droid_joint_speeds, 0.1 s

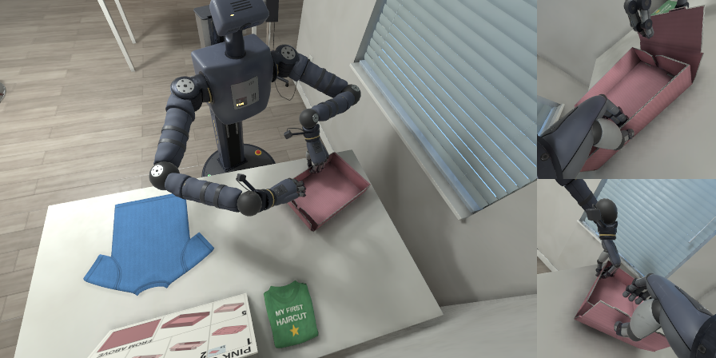R joints 74 41 -68 83 128 -62 -61, 559 -73 898, 0 43 -90, 0 90 43, 47, tips 13 16 125, 21 78 125, 4 78 125, -12 79 122, -27 81 109. L joints 68 41 -73 127 41 -91 73, 483 105 823, 3 0 -100, -100 9 -3, 0, tips 15 -41 124, 18 -54 125, 5 -52 125, -12 -49 121, -27 -49 109. Torso joints 549. Base. Camera 856 -404 1677, -42 32 -85, 54 84 5

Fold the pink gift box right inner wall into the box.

[-0.12, 0.13, 0.11, -0.07, 0.08, -0.13, -0.22, 0.50, 0.000, 0.000, 0.000, 0.000, 0.000, 0.000, 0.000, 0.000, 0.000, 0.000, 0.000, 0.000, 0.000, 0.000, 0.000, 0.00, 0.00, 0.00, 0.00, 0.00, 0.00, 0.00, 1.00, 0.000, 0.000, 0.000, 0.000, 0.000, 0.000, 0.000, 0.000, 0.000, 0.000, 0.000, 0.000, 0.000, 0.000, 0.000, 0.000, 0.000, 0.000, 0.00]
